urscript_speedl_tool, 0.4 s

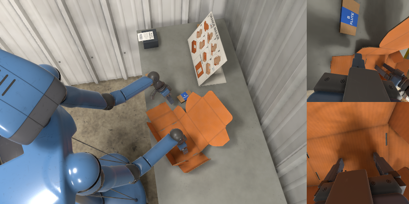R 68 1607 551, 14 99 8, 51 0 -86, 93. L 19 1549 828, 47 82 -32, 43 -53 -74, 0. Base. Camera 2404, -6 88 47, 100 6 0

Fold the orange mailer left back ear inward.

speedl(in_tool([0.000, 0.000, 0.000, 0.00, 0.00, 0.00]), a=5) # right
rq_move(1) # right
speedl(in_tool([0.047, -0.021, 0.104, 0.00, -0.03, 0.01]), a=5) # left
rq_move(255) # left
set_base([0.000, 0.000, 0.000])
